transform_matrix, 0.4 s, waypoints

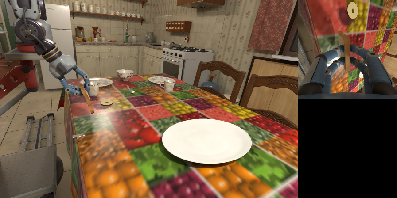R 379 -352 139, 56 0 -83, 83 1 56, 7, tips 18 -12 147, 18 11 146, -18 11 146, -18 -12 146. Base. Camera 316 -1033 369, 44 82 -37, 89 -45 6
matrix: -0.011 0.831 0.556 0.379 1.000 0.013 0.001 -0.352 -0.006 0.556 -0.831 0.139; gripper: 0.007; thumb: 0.018 -0.012 0.147; index: 0.018 0.011 0.146; middle: -0.018 0.011 0.146; ring: -0.018 -0.012 0.146
base: 0.000 0.000 0.000

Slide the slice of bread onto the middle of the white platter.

matrix: -0.011 0.836 0.548 0.381 1.000 0.012 0.002 -0.353 -0.004 0.548 -0.836 0.145; gripper: 0.006; thumb: 0.018 -0.012 0.146; middle: -0.018 0.010 0.146; ring: -0.018 -0.011 0.146
